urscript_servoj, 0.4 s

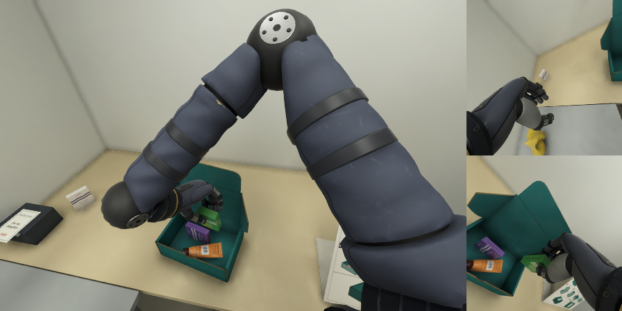R joints 124 4 -126 114 98 -96 137, 421 -117 245, -15 -32 -93, 68 -72 14, 16, tips 15 30 125, 21 61 125, 4 60 125, -12 60 121, -28 57 109. L joints 79 77 -64 128 72 -72 41, 471 281 311, 4 -1 -100, -98 21 -4, 31, tips 15 -24 125, 21 -70 125, 4 -70 125, -13 -71 121, -27 -73 109. Torso joints 736. Base. Head -28 38. Camera 126 -40 660, 70 -37 -61, -47 -88 0
servoj([2.1562, 0.0724, -2.1919, 1.9914, 1.7069, -1.6792, 2.3871]) # right
rq_move(214) # right
set_thumb([0.015, 0.030, 0.125]) # right
set_index([0.021, 0.061, 0.125]) # right
set_middle([0.004, 0.060, 0.125]) # right
set_ring([-0.012, 0.060, 0.121]) # right
set_little([-0.028, 0.057, 0.109]) # right
servoj([1.3824, 1.3461, -1.1247, 2.2408, 1.2645, -1.2647, 0.7089]) # left
rq_move(173) # left
set_thumb([0.015, -0.024, 0.125]) # left
set_index([0.021, -0.070, 0.125]) # left
set_middle([0.004, -0.070, 0.125]) # left
set_ring([-0.013, -0.071, 0.121]) # left
set_little([-0.027, -0.073, 0.109]) # left
set_torso([0.736])
set_base([0.000, 0.000, 0.0000])
set_head([-0.4899, 0.6622])

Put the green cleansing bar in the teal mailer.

servoj([1.9672, 0.0771, -2.2769, 1.9510, 1.5296, -1.7162, 2.4822]) # right
rq_move(253) # right
set_thumb([0.016, 0.042, 0.121]) # right
set_index([0.021, 0.054, 0.123]) # right
set_middle([0.004, 0.057, 0.123]) # right
set_ring([-0.013, 0.059, 0.121]) # right
servoj([1.3816, 1.3515, -1.1241, 2.2433, 1.2671, -1.2615, 0.7074]) # left
set_index([0.021, -0.069, 0.125]) # left
set_middle([0.004, -0.069, 0.125]) # left
set_little([-0.028, -0.072, 0.109]) # left
set_base([0.000, 0.000, 0.0004])
set_head([-0.4876, 0.6630])
